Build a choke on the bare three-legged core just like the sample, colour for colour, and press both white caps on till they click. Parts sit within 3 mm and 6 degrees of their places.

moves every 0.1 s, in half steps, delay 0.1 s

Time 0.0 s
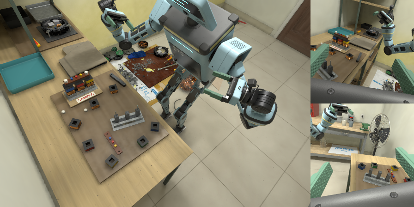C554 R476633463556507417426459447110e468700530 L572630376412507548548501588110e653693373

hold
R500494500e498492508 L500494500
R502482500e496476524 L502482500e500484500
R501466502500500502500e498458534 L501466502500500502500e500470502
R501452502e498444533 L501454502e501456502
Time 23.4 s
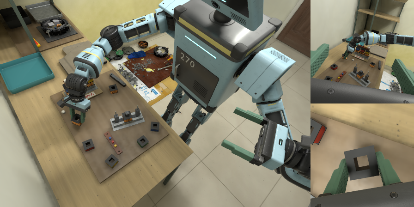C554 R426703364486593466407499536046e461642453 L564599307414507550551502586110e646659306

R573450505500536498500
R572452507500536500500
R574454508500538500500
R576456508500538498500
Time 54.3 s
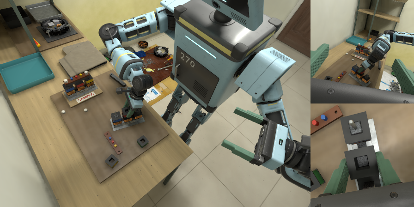C554 R485698375466593486461500592046e460635446 L564599307414507550551502586110e646659306

R500510500
R500510500
R500510500
R500510500
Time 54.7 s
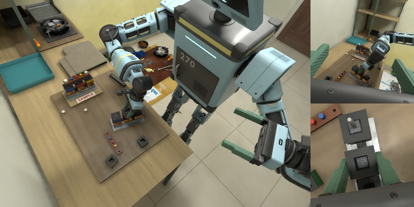C554 R485700375466593486461500592046e461637446 L564599307414507550551502586110e646659306

R500510500
R500512500
R500510500
hold
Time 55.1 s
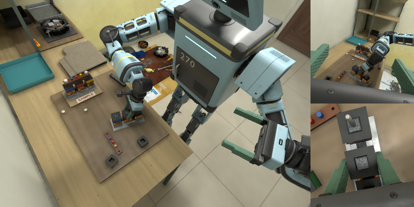C554 R485703375466593486461500592046e461638446 L564599307414507550551502586110e646659306

hold
R500502500500500500512
R500500500
hold
hold
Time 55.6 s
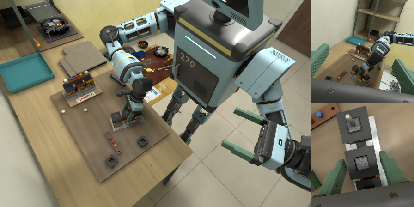C554 R485703375466593486461500592058e461638446 L564600307414507550551501586110e646660306

hold
hold
R500478500e494482499
R499452498500498500500
R496430483500490500500
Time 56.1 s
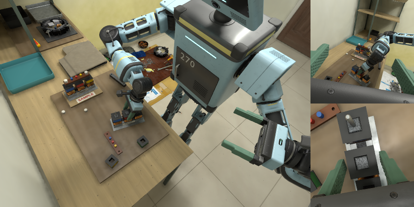C554 R485701375466593486461500592058e461637446 L564600307414507550551501586110e646660306

R492426465500482500500
R487442435500480500500
R480470411500478500504
R477496398500478500500
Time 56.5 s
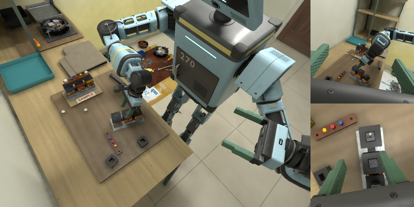C554 R483687367468593482451500587058e460629442 L564599307414507550551502586110e646659306

R477514398500478500500
R477526400498478500500e529504439
R476534402498478500504
R478538402498478501500
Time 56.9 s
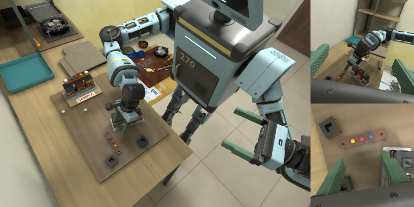C554 R479689345471593478438500578062e465629429 L564599307414507550551502586110e646659306

R480544405498478501500
R480548411498478500500
R482552420500478500500
R488552446498484501500
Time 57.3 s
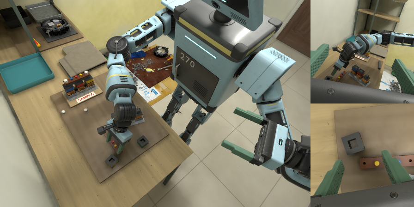C554 R474697325476593473426500567066e476633415 L564599307414507550551502586110e646659306

R493546469498490501500
R497530489498494501500
hold
R500502500500500500500
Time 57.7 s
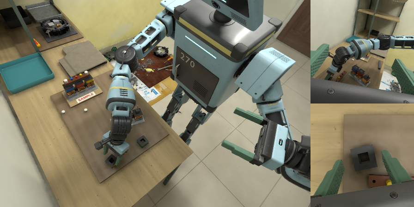C554 R473706317478593470420500560066e484637408 L564599307414507550551502586110e646659306

hold
hold
R498520500
R496538499
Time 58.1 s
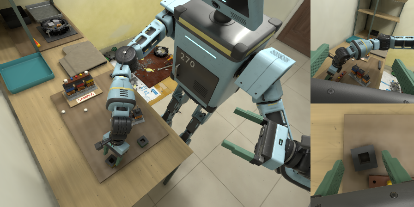C554 R473706316478593470420500560066e484638408 L564599307414507550551502586110e646659306

R496548499
R498542500
R500526500
hold
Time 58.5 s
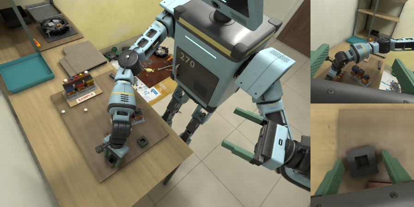C554 R472715316478593470420500560066e488642407 L564600307414507550551501586110e646660306

hold
R500500500500498500469
hold
R500500500500500500500
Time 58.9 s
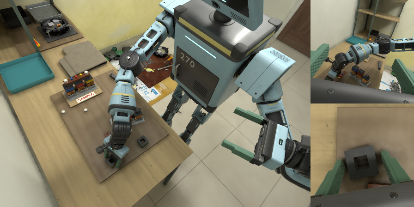C554 R472716316478593470420500559056e489643407 L564599307414507550551502586110e646659306

hold
hold
hold
R501478502500502500500
R504454507500506500500
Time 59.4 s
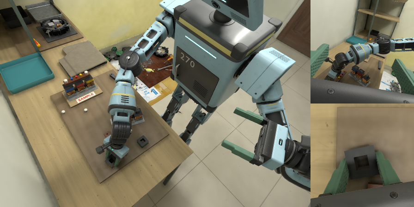C554 R472716316478593470420500559046e489643407 L564599307414507550551502586110e646659306

R512438528500512500500
R522440553500516500500
R529446575500518500500
R535454587500520500500
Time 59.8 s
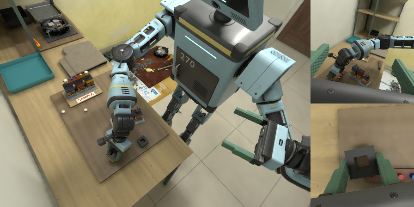C554 R475705322475593472424500566046e479637413 L564599307414507550551502586110e646660306

R538460591502522499500
R539462592502520499500
R539462594502520500500
R539462594502522500500e470482546
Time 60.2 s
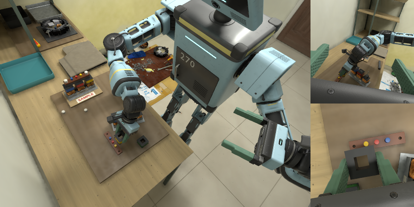C554 R482696341472593475435500576046e468633426 L564599307414507550551502586110e646660306

R539462592500522498500e476482541
R541464594500520498500
R539464594502520500500
R538466591502520500500
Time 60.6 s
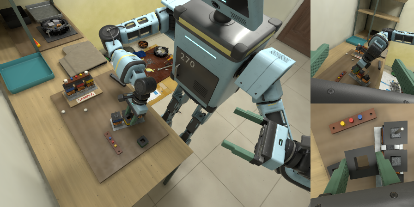C554 R491688362468593479447501585046e463630436 L564599307414507551551502586110e646660306

R534480580502518500500
R528502564502516499500
R517524539502510499500
R507540514
